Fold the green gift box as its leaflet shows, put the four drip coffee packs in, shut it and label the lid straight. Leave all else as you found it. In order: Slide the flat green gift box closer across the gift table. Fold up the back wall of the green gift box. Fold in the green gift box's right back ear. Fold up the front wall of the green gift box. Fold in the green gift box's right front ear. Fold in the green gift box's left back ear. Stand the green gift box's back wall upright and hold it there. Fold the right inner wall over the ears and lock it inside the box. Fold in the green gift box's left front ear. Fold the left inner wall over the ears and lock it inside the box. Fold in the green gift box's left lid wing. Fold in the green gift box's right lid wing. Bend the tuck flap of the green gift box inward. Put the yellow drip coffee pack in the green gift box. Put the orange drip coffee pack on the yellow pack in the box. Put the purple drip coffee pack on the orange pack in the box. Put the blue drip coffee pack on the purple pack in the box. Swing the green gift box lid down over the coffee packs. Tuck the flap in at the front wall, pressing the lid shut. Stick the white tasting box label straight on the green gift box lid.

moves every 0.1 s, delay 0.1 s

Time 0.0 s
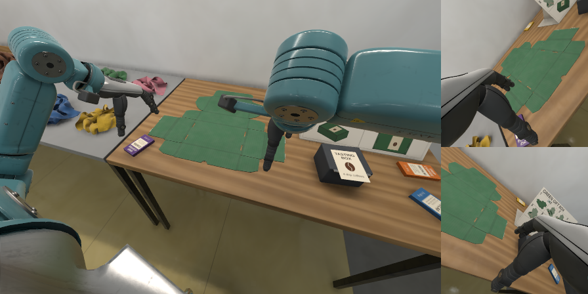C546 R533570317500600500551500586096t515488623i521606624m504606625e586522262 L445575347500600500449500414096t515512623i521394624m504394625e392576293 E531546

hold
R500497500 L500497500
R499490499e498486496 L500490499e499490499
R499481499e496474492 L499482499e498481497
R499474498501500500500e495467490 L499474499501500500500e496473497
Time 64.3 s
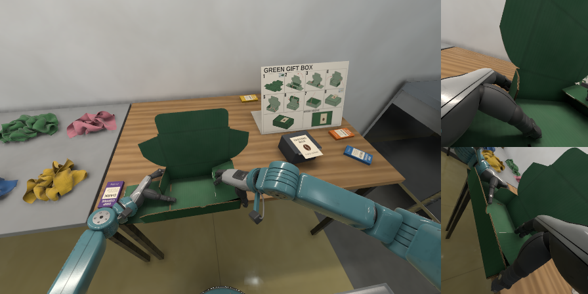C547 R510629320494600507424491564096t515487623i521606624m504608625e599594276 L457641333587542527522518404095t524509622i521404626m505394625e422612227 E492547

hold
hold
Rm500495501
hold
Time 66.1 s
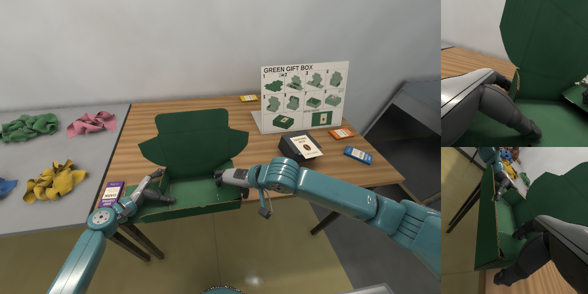C547 R511633325495598518411488543082t515496624i521590625m505597625e602590279 L457641333587542527521518404096t524510622i521404626m505394625e422612227 E492547

R501506509505493496500t500509501i499497500m500498500
R501505510506492496500
R501506509506492497500t500508501i499495501m500496501 Li501503501
R501504508505493498500t500505500i500495500m500496500
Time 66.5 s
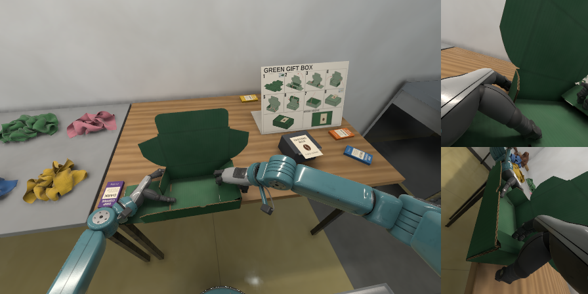C547 R511635329497597525406489532073t515503625i521588625m505595625e601588281 L457641333587542527521518404096t524510622i521404626m505394625e422612227 E492547

R502504505503495498500t500504500 Li501503500
R501502503503496498500t500503500i500496500m500498500 Li500503500
R501502503503496499500t500504500i499495500m500497500 Li500502500
R501502503502496499500i499495500m500497500
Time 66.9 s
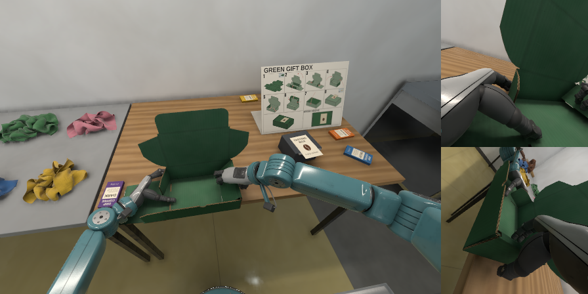C547 R512636332497595532403490522064t515509625i522584625m505591625e602587283 L457641333587542527521518404096t524510623i521404626m505394625e422612227 E492547

R502502503502497499500t500503500i499495500m500497500
R502502503503497499500t500503499i500494500m500496500 Li500502501
R501502503503496499500t500503499
R501502503502496499500t500504499i500494499m500496500 Li500503501
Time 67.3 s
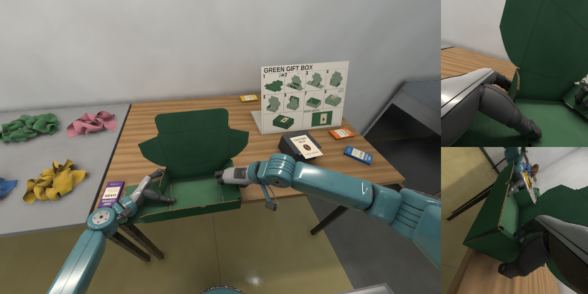C547 R512636333497594535402490517056t515513625i522581625m505586625e602586283 L457641333587542527521518404096t524509623i521403626m505394625e422612227 E492547

R501502503502496499500t500504500i499493499m499496500
R501502503503496499500t500504500i499493500m499496500
R501501503503496499500t500504500i499493500m500497500
R501501502502496498500t500504500i500493500m500497500 Li500503500
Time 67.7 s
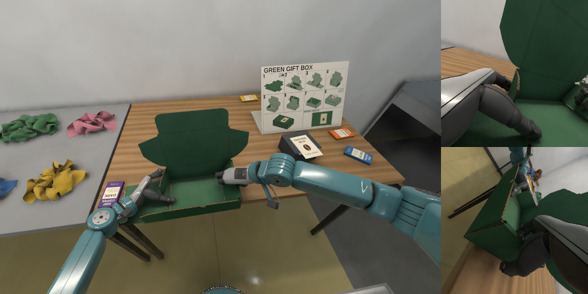C547 R512637334496593538401491511048t515517624i521577625m504582625e602585284 L457641333587542527521518404096t524510623i521402626m505394625e422612227 E492547

R501501502502496498500t500504500m500496500
R501501501502496498500i500494500m500496500 Li500502500
R501501501502496499500t500503499i499494499m500496500
R501500502502496499500t500504499i499493499m500497500
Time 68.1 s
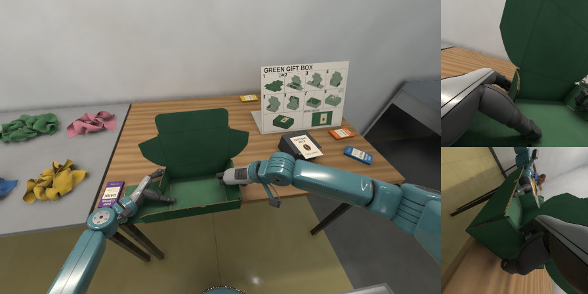C547 R513637335496591541400494504039t515522624i522573626m504577625e602583285 L457641333587542527521518404096t524510623i521404626m505394625e422612227 E492547

R502501502502496498500i500493499m500497500 Li500502501
R502501501502496498500t500503500i500493499
R502501501502496498500t500504500i500493499m500497500 Li500503501
R502501502503496498500t500505500i500492499m500497500
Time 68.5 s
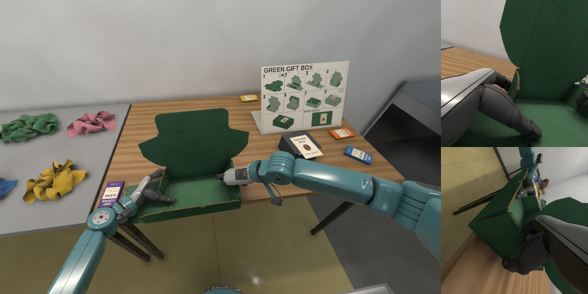C547 R513637335495590543400495499032t515525623i521569625m504574625e603583286 L457641333587542527521518404096t524509623i521403626m505394625e422612227 E492547

R502501502503496499500t500506499i499491498m500496499
R502501502502496499500t501507499i499490498m500496499
R502502502502497498500t501507498i499489497m500496499 Li501503500
R502502502502497498500t501507498i500488497
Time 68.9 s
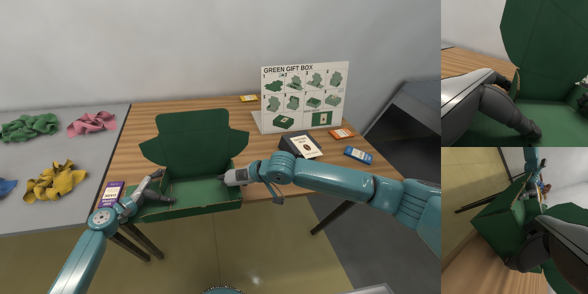C547 R513637335494589546400497492023t516530623i521568625m504569624e603581287 L457641333587542527522518404096t524510623i521403626m505394625e422612227 E492547

Rt500508498i500487497m500497500
R503502502501498499500t500509498i499486497
Rt500510497 Li500502501
R503502501501499499500t500511497i499485496m500498499
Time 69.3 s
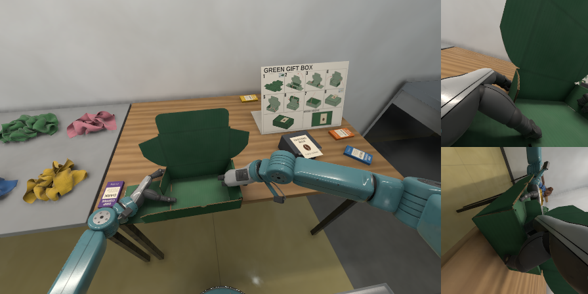C547 R513637336493588548401499489021t516531623i521567626m504567624e603581287 L457641333587542527521518404095t524509623i521404626m505394625e422612227 E492547

R502502502501498499500t500511497i500484496m500497499 Li500503501
R502503502501498499500t500512496i500483495 Lt489498500i500504501
R503503502501499499500t500513496
Rt500514495i499482494m500497499
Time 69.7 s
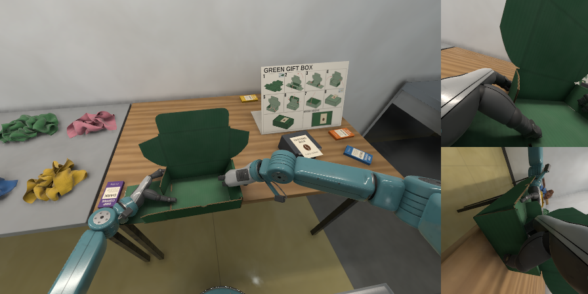C547 R513637336492587549401499486020t516531623i521567626m504566624e603580287 L457641333586542527522518404096t525509623i521403626m505394625e422612227 E492547

Rt500515495
Rt500516495i499481494 Li500503500
Rt500517494m500496499 Lt490498500
Rt500518493i499480493
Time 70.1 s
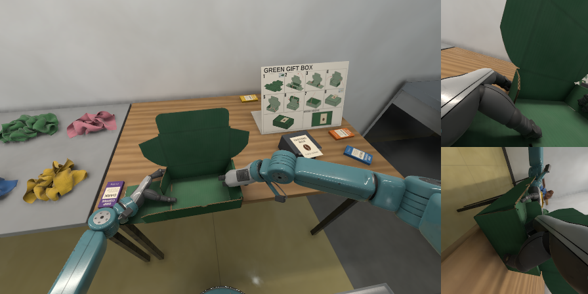C547 R513637336492587549401499486020t516532623i521567626m504566624e604580287 L457641333586542527522518404095t525509623i521404626m505394625e422612227 E492547

hold
Rt500520493i499479493m501496498 Li499502501
Li499503501
Rt501521492i499478492m500495498
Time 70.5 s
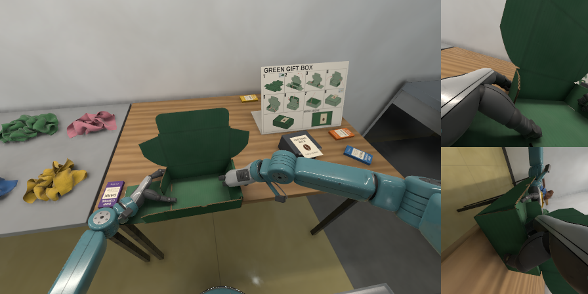C547 R513637336492587549401499486019t516532623i521567626m504566624e604580287 L457642333587542527521518404096t525509623i521403626m505394625e422612227 E492547

Rt501522491i499477492m500495498 Lt490498500
hold
R502503501503500499500t501523490i499476491m500494498 Li500504501
R501504500508500500500 Lt491497501
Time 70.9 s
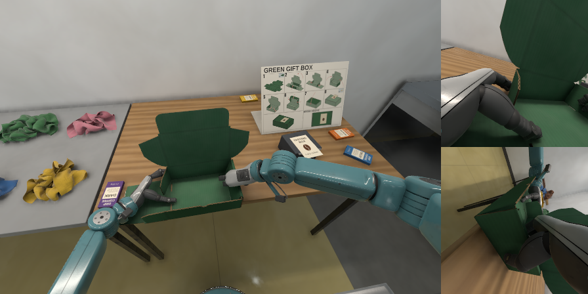C547 R514637336492587549401499486017t516533622i521565625m504565623e604580287 L457641333586542527521518404096t525509623i520403626m505394625e422612227 E492547

R501505500511500501500t501525490i500476491m500493498 Lt490497500
R501506500512500501500 Lt489497500i501503500
R500509500510500501500 Lt488496500
R498511500506500501500t502522490i499483493m500496499
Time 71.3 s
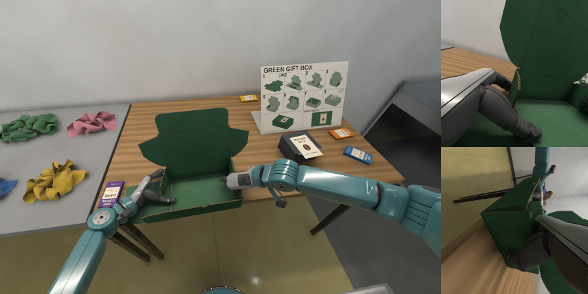C547 R514638337491578562401500486004t515538621i521556623m504559622e605585282 L457642333586542527521518404095t524509622i520404626m505394625e422612227 E492547

R499514500503500500500 Lt487497501
R499517500502500500500t504523490i498483493
R499520501 Lt486497500i501504501
R499523501501500499500 Lt486497500
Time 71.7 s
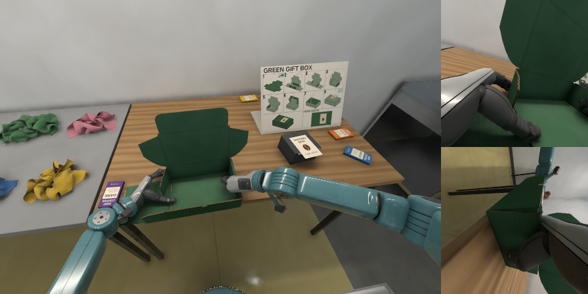C547 R514639337490574567401499486004t513537622i524554623m504557622e605587280 L457642333587542527521518404094t523508623i521403626m505394625e422612228 E492547

R500525501 Li501505501
Lt486497500
R501523501501499498500
Lt485497499i501505501
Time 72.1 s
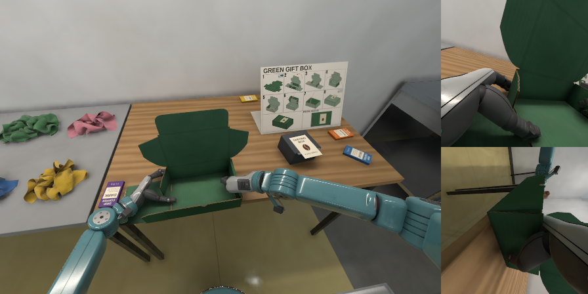C547 R513640338490574566401498487004t512536622i524553623m504556621e604587281 L457641334587542527522517404094t523508623i521404626m505394625e422612228 E492547

hold
Li500506501
Lt486497500
hold
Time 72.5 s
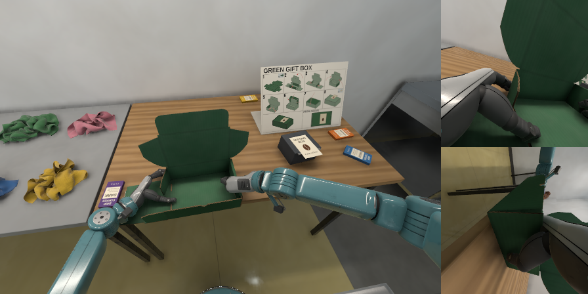C547 R513640338490574566401499486004t511536622i524553623m504556621e604587281 L457641334587542527522517404094t522508623i520405626m505394625e422612228 E492547

Lt485497500
Lt484497500i501505501
hold
hold
Lt483497499
hold
hold
Li502505501
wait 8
R501519502t503512496i498493497m500499500
R501516502501499499500t500499500i500500501m500501500
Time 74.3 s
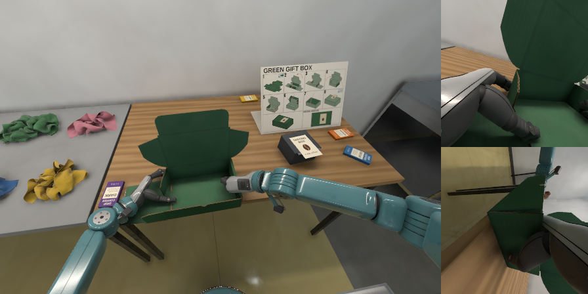C547 R514640337490574566401499486004t511536622i524553623m504556621e604587281 L457641334587542527522517404094t522508623i521405626m505394625e422612228 E492547

R502512502501499499500i500501500 L500505500t483496499i501505501
R502508503501499499500t501499500i501502500m500502500
R502504503t501499500i501503500m500503501
R502501503501499499500t501498500i501504500m500504500
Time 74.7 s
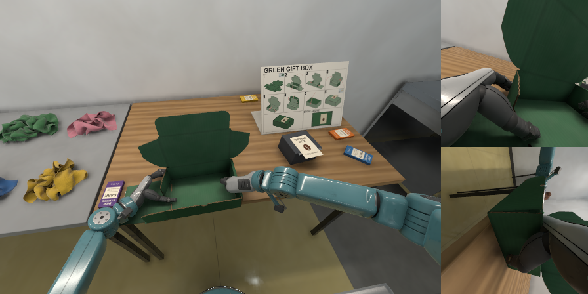C547 R514640337490576564401499485008t511533622i524555623m504557621e605585281 L457641333587542527522517404093t522509623i521406627m505394625e422612227 E492547

R502498502t502490501i500514501m500511502 Li500503501
R502495502500499500500t502485502i499520502m500517503
R501493501t502481502i499523502m500519503
R500490500498500501500t502481501i497520501m500520502
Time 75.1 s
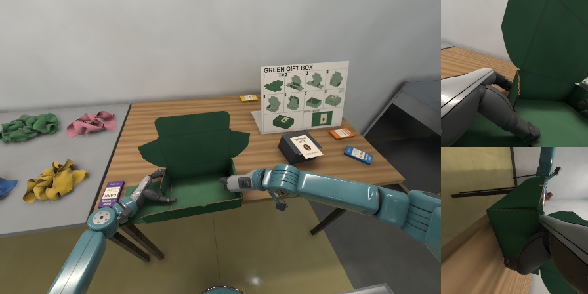C547 R515638337490576564401500484036t513522624i524572625m504572624e606583282 L457641333587542527522517404094t522509623i521406627m505394625e422612227 E492547

R500478496495500500500t501486501i497513500 Li501502500
R500465492491500499500t501492500m500508500 Lt482496500
R499457490487501498500
R495459491483504498500 Li500502501
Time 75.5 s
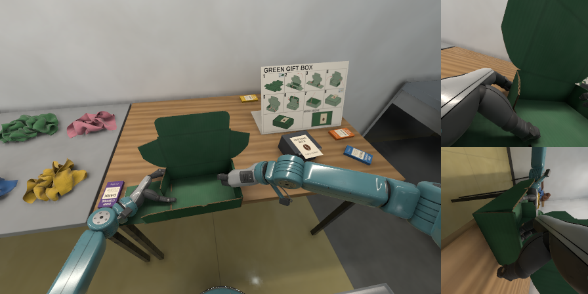C547 R515628335491582557401500485068t515505625i521588626m504589626e608576286 L457641333587542527522517404093t521509623i521406627m505394625e422612227 E492547

R486473495481511500500 Li500502501
R476490498479518501500 Lt482497498i500501500
R471500500479521501500 Li500500499
R471502501480521501500 Li500499499
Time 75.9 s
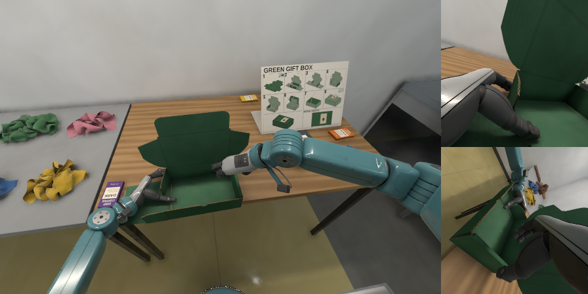C547 R508619332499594533400498503069t515505624i521589626m504589625e598577294 L457641333587542527522517404094t521509623i521405627m505394625e422612227 E492547

R476513501482519501500 Lt484496499
R481525501485516502500 L499504499t485497500i500496500
R486534501489513503500e484515497 L493496500t486497500i500492499
R489537501493510503500 L485487501i500492498
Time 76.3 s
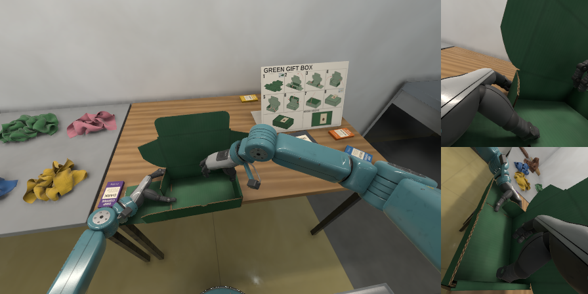C547 R499625331503600509404500529069t515505624i521589626m504589625e588582295 L457641333587542527522517404095t520508623i521401626m505394625e421612227 E492547

R491537501494508502500 L473484500501500503500t487498499i500495498
R493534500495507502500 L468486498498501504500
R496527500497505501500 L477489496493502508500t505505500
R499521500 L492490495489502512500t508507500
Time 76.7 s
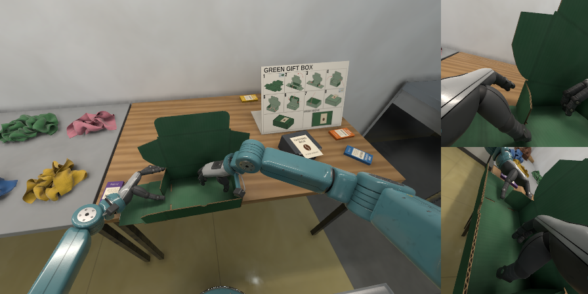C547 R496638330500600501408500539069t515505624i521589626m504589625e584587293 L448636333585545526521517404094t506505623i521399626m505394625e414610226 E492547

R501512500 L499491495488502513500t508506500
L500492496487502513500
Ri500502500m500503501 L500493497486502514500
L500492498486501514500
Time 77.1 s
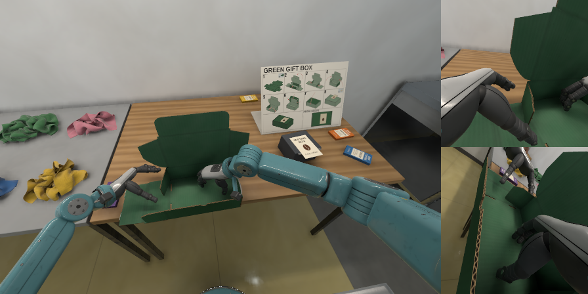C547 R495641331499600500409499541069t515504624i521588626m504587625e583589293 L445632330575565513515502401096t515513623i521399626m504394625e401603229 E492547

L500493498487501514500
Rm500504501 L500493497487502513500
Ri500503500 L501493497487502513500
Rm500505501 L501493497486502514500
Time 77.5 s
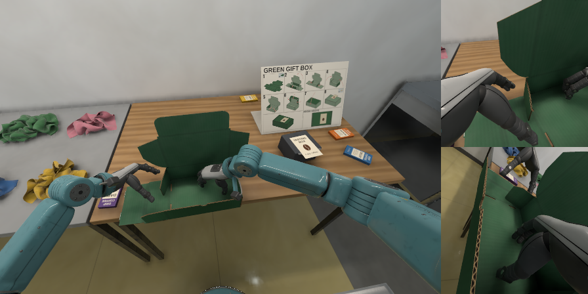C547 R495641331499600501409499541069t515504624i521588626m504587625e583589293 L445629328560580498515486402096t515512623i521399626m504394625e399599237 E492547

L501493497486502514500
Rt500501501 L502493496487502513500
Rm500505501 L508495488490503512500
Ri500503499m500506501 L514497479493503512500
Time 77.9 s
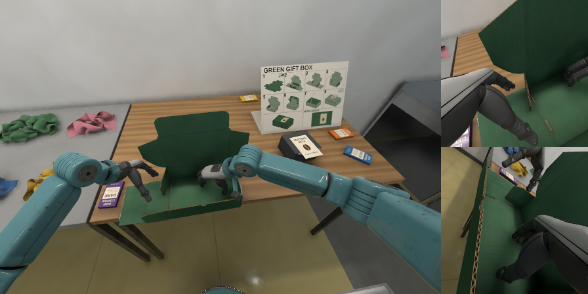C547 R495641331499600501409499541069t515504624i521589626m504588625e583589293 L445627326546587483516473405096t515512623i521399626m504394625e399596245 E492547

L518499473495503510500
Ri500501500m500504501 L518499475497503509500
Rt500504500i500496501m500501501 L512501484
Rt500507500i500494501m500499500 L505501495499501502500
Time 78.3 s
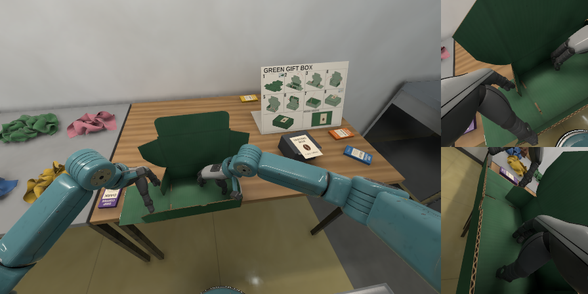C547 R495641331500600500409500541070t515504625i521592625m504588625e583589293 L451626314530592474517468407096t515512623i521399626m505394625e400597247 E492547

Rt500508500i500494500 L500501500
Rm500499500
Rt500507500
R503511499t500505500i500498500m500500501 L501503499503501501500
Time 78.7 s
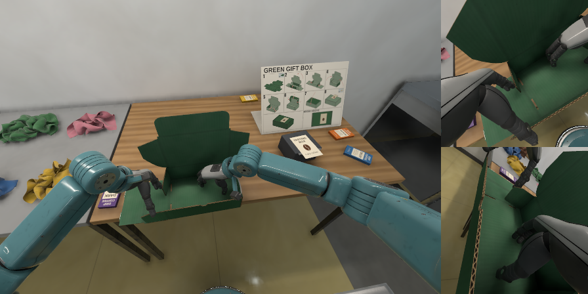C547 R495641331500600500409500541069t515504625i521588625m504587625e583589293 L452626314529592474517468407096t515512623i521399626m504394625e401597247 E492547

Rt500504500 L502507495509501503500
Rt500504500i500499500m500501500 L502509493514501505500
Rt500504500 L502510495514501505500
Rt500503500 L502510498513500505500
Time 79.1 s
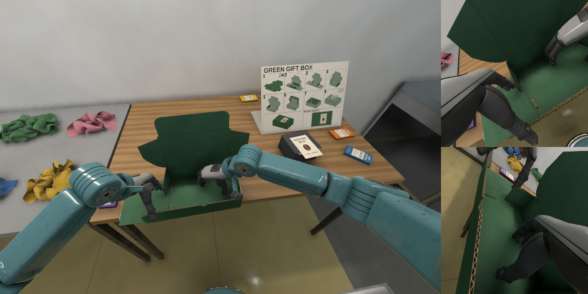C547 R495641331500600500409499541069t515503624i521588625m504587625e583589293 L452629312524596486517482403096t515512623i521399626m505394625e399598240 E492547

Ri500500501 L502510498512500505500
Rm500502501 L502507503510500506500
Rt500502500 L502505513506500506500
L504503522502500506500
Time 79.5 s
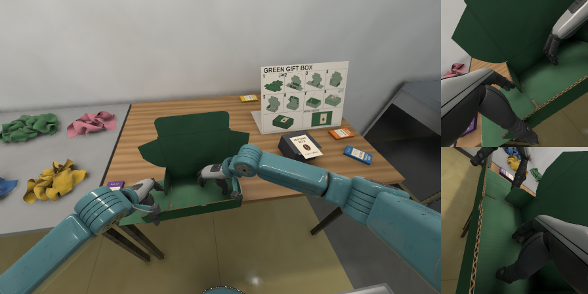C547 R495641331499600501409499541069t515504624i521588626m504588625e583589293 L453632313516599502518499402096t515513623i521399626m504394625e400601236 E492547

L509502526499500507500
L517501524499500507500t502498501
Ri500501500 L526501519499500507500t504497501i501495498
Rt500502501 L531500514499500506500t505496502i501493498
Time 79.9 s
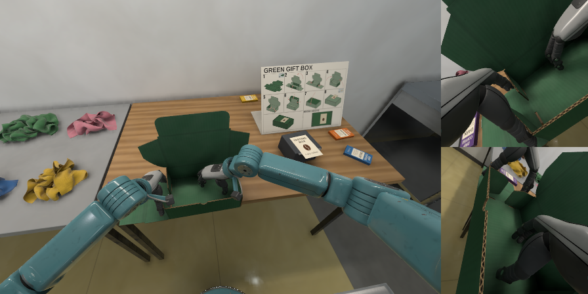C547 R495641331499600501409499541070t515503624i521588626m504588625e583589293 L456633321508600502517500402096t512515622i520399626m504394625e407602244 E492547

L535500510499500505500t508497502i502492497
L530500506499500503500t509500501i502492497
L516500503t506501500i500497499
L501489501500500499500t503502500i500499500m501498500
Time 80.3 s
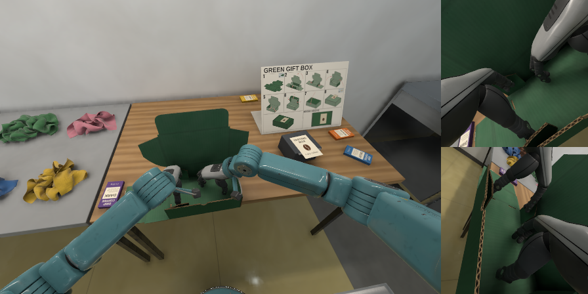C547 R495641331499600500409499541069t515504624i521588626m504588625e583589293 L468632325500600500517500401096t517510624i522395624m504395625e419604254 E492547

L493469499501500495500
Rt500503500i500500499m500501500 L487461493503498490500t500503499m500498500e482495496
L482471483505496485500t499503499
L479488475507493481500t497501500
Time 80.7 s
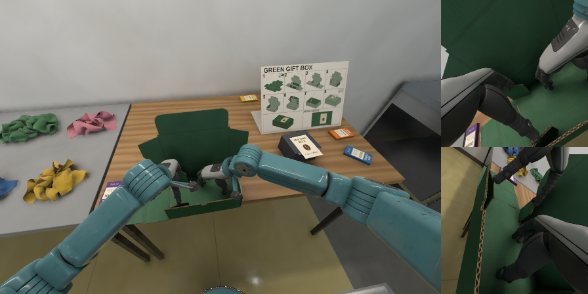C547 R495641331500600500409499541070t515504624i521588625m504588625e583589293 L465621323510599504519502402096t519512623i522394624m505393625e413603250 E492547

L478500471509491479500t497500500m500501500
Ri500500501 L479506469510490478500
Rt500502501 L479508468510490478500t499500500
Rt500502500 L479509468510491478500
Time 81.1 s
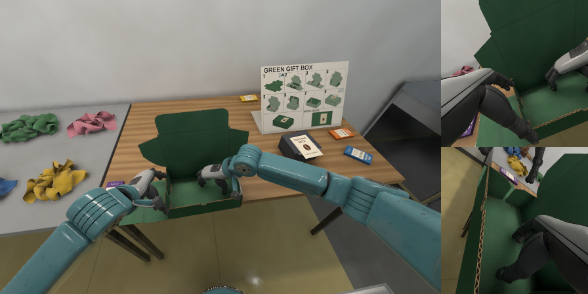C547 R495641331500600500409500541070t515503624i521588625m504588624e583589293 L458620313534592517531506405096t516512623i522394624m504394625e404604230 E492547

L479509468510491478500
L480510468510491478500
L481511468510491479500
L484518469511492480500
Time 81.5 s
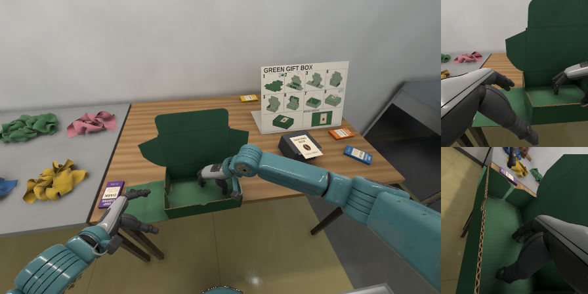C547 R495641331499600500409499541070t515503624i521588626m504588625e583589293 L450622298560571538547508412096t516512623i522394624m504394625e398593191 E492547

L488527471512495482500
L492535472512497484500
L494539474513499485500
L497544477513500486500
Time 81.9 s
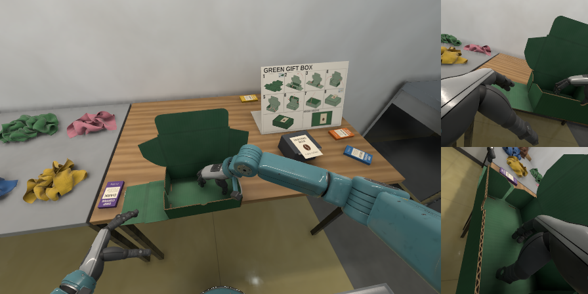C547 R495641331499600500409499541070t515503624i521588626m504588625e583589293 L446631288570550551554509416096t516512623i522394624m504394625e407590177 E492547

L498548483513500487500
L499545495512500488500e520527522
L500537510509500491500
L501524523506500494500
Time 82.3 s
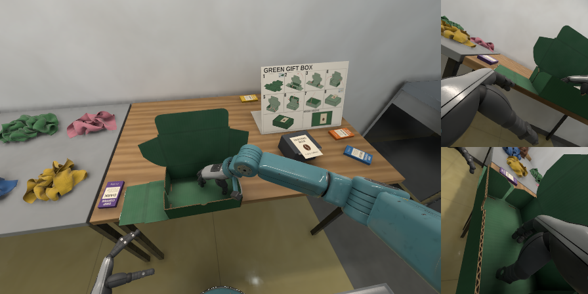C547 R495641331499600500409499541070t515503624i521588626m504588625e583589293 L445649281577525558557514419096t516512623i522394624m504394625e416597180 E492547

L501511530503500496500
L501502526
L500500514
hold
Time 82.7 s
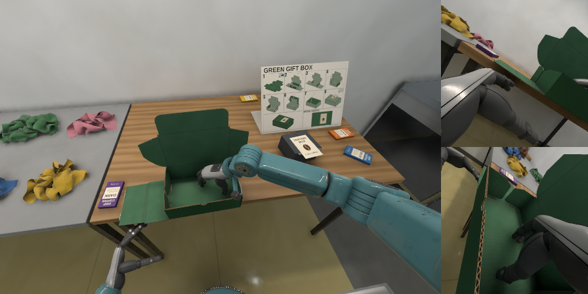C547 R495641331499600500409499541070t515503624i521588626m504588625e583589292 L445654292579516560558515420096t516512623i522394624m504394625e418605192 E492547

L500500501500500500500
hold
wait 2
Le504501499
Le508502498
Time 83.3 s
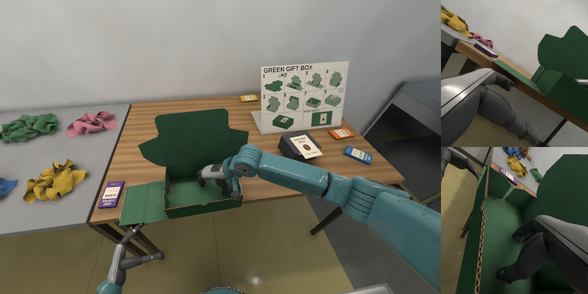C547 R495641331499600500409499541070t515503624i521588626m504588625e583589293 L445654292579516560558515420096t516512623i522394624m504394625e418605192 E492547

L499499500e509502496
L499488500497500505500e500494487
L500473501494501510500e489485478
L500464502492500513500e482479475
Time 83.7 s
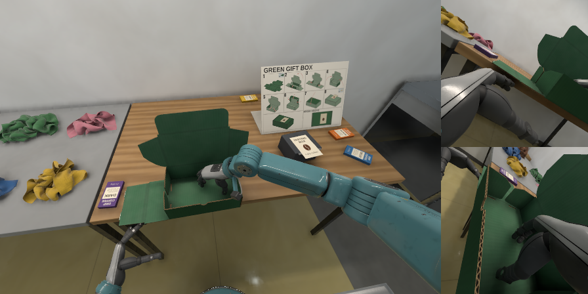C547 R495641331499600500409499541070t515503624i521588626m504588625e583589292 L445651292578521559557516419096t516512623i522394624m504394625e419603187 E492547

L501464503490499514500
L501465505490498516500i500499500
L501467506490499516500
L498474508492502516500
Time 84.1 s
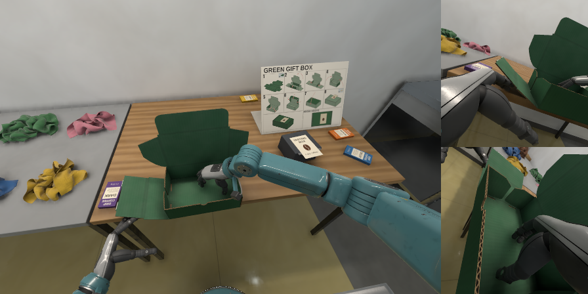C547 R495641331499600500409499541070t515503624i521588626m504588625e583589293 L445639293572542556555515418096t516512623i521395624m504394625e412597181 E492547

L495481510494507517500
L492485512496510517500
L493487512497510517500i501498499
L498490509500505516500i501497499
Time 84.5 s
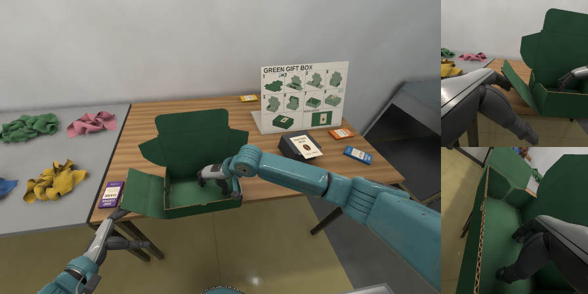C547 R495641331499600500409499541070t515503624i521588626m504588625e583589293 L443630296562565544542520412096t516512623i521396625m504394625e392588191 E492547

L505491505504499515500e505507503
L512493501507494514500e530521488
L515494500508490514500i501497499e549529479
L518495498509488514500e563529475
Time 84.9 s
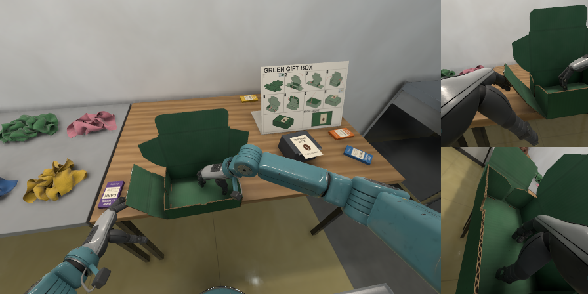C547 R495641331499600500409499541070t515503624i521588626m504588625e583589292 L444627298548574548538532413096t515512623i521393624m504394625e396591190 E492547

L518495498510488513500i501500500e569524476
L518495499510489513500
L518496500509489514500i501501501e571511484
L519497503508489515500e560507493
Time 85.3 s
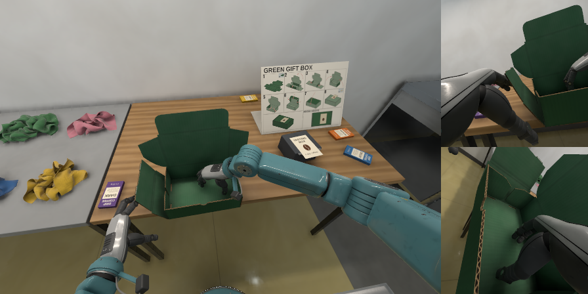C547 R495641331499600500409499541070t515503624i521588626m504588625e583589293 L450625298524573564544550426096t516512623i521392623m504394625e424601181 E492547

L521496506508490516500i501502501e542507504
L522496509508492516500e524509512
L521495510508495515500e509511518
L515495513504504510500e486511520
